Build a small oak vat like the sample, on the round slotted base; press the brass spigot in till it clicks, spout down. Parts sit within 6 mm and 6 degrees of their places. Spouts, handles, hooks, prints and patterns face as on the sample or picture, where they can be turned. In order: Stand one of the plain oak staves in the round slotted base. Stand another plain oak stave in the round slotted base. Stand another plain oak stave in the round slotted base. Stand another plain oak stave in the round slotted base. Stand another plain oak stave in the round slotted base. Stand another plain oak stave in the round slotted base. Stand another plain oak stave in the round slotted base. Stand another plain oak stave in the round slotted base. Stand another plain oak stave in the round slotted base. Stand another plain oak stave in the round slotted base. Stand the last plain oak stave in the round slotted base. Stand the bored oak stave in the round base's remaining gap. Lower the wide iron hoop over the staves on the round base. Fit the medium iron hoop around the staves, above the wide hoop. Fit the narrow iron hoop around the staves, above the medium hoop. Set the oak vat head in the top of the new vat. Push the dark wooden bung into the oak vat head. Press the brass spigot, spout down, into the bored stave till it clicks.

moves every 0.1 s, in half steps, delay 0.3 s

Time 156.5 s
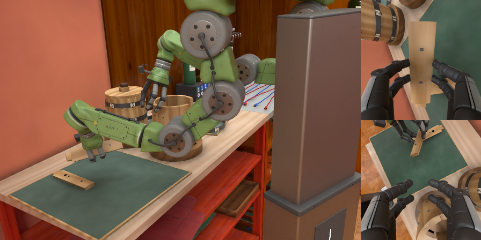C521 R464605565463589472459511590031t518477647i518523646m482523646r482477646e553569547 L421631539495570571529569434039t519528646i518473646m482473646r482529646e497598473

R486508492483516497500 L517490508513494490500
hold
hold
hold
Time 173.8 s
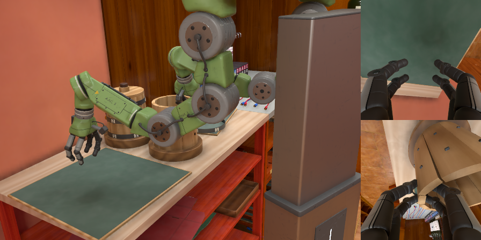C521 R506613588513588546408493537006t518489646i518511646m482511645r482489646e567583534 L412630521483598510454501411052t519534646i518466647m482466646r482534646e487593482

R506506500t500499500i500501500m500501500r500499500
R507504499t500498500i500501500m500501500r500499500
R504498499t500498500i500501499m500501499r500498499
R504486496t500496500i500503500m500503500r500497500
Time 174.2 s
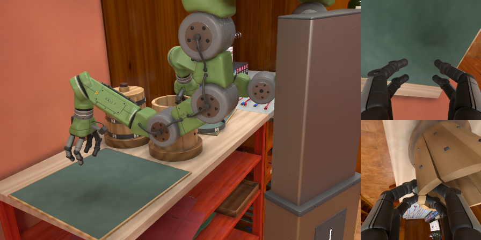C521 R506613588513588546408494538008t518488646i518512646m482513646r482488646e567582534 L411631521483598510454501411052t519534646i518466647m482466646r482534646e487593482

R503474494i500503500m500503500r500497500
R501462490t500498500i500502500m500502500
R500454489t500499500i500501500m500501500r500498500
R500456489i500501500
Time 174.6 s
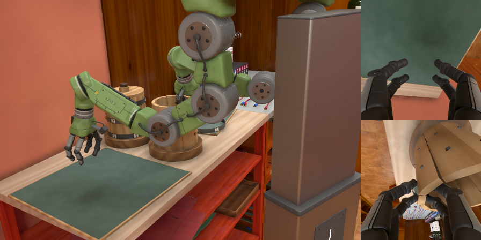C521 R506613588513588546408494538013t518485646i518515646m482515646r482486646e567582534 L411630521483598509454501411052t519534646i518466647m482466646r482534646e487593482

R500466492 L503498500
R503480494i500501500r500499500
Rt500499500m500501500e504490499 Le497508503
hold
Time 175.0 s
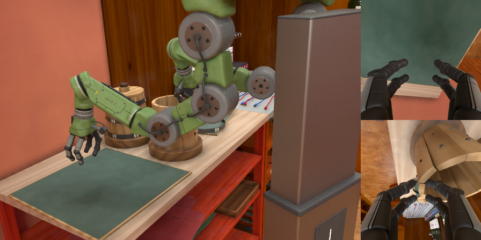C521 R506605586513588546407494537018t518483646i518517646m482517646r482483646e566577534 L411630521483598510454501411052t519534646i518466647m482466646r482534646e487593482

R503500500
hold
R503498500t500502500i500498500m500499500r500502500 L506498500499502501500t500498500i500503500m500502500r500498500
R504490499t500504500i500496500m500496500r500504500 L518500507497506500500t500492500i500508500m500508500r500492500
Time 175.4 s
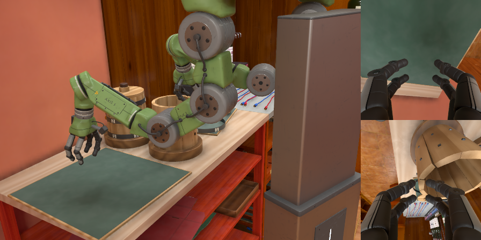C521 R506602585513588546407494538019t518482646i518518646m482517646r482482646e566575534 L411630521483598510454501411052t519534646i518466647m482466646r482534646e487594482

R504480499t500504500i500496500r500504500 L534502517496514499500t500488500i500512500m500511500r500488500
R503466500t500504500i500496500r500504500 L564506532494528497500t500488500i500512500m500511500r500488500
R504458501500498500500t500504500i500496500m500496500r500504500 L591510545490542496500t500488500i500512500m500511500r500489500
R513462507499492499500t500501500i500499500m500499500r500501500 L611514550489552494500t500489500i500512500m500511500r500489500
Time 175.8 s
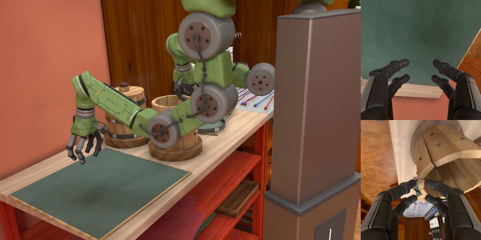C521 R505601585513588546407494537015t518485646i518515646m482516646r482485646e565575534 L413631522483598509451499413043t519529646i518470647m482470646r482530646e488594482

R524476515496484496500t500506498i500491497m500491497r500509497 L616512553490554493500t500495500i500506500m500511500r500490500
R537496528493470490500t500501500i500498500m500499500r500501500 L621508552491556494500t500495500i500506500m500504500r500495500
R550512541490458485500t500504499i500494498m500495499r500506498 L622500550494556497500i500504500m500504500r500496500
R561522552487448482500t500509496i500486494m500487495r500514494 L622492547500556500500t500494498i500510496m500507497r500492497
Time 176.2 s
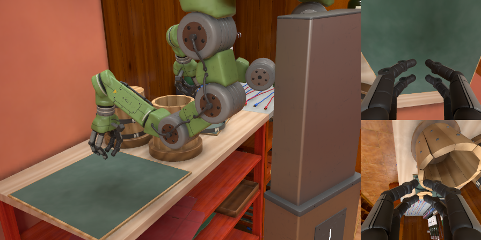C521 R507594586512588545406496534008t518488646i518512646m482512646r482488646e565571534 L432633531488599506428496431014t519514646i518485647m482483646r482516646e495596482

R568524556487442482500t500501500i500499500m500499500r500501500 L622484544504558504500t500499500i500502499m500502500r500498500
R570526558487438482500t500497502i500505502m500504502r500495502e540532514 L622474542506558508500t500496499i500507498m500506498r500494498
R570526558489438483500m500504502 L622468542507556513500t500491497i500513495m500512495r500488495
R570524558491438483500e535520513 L619462544509554514500t500501500i500497501m500499501r500502501
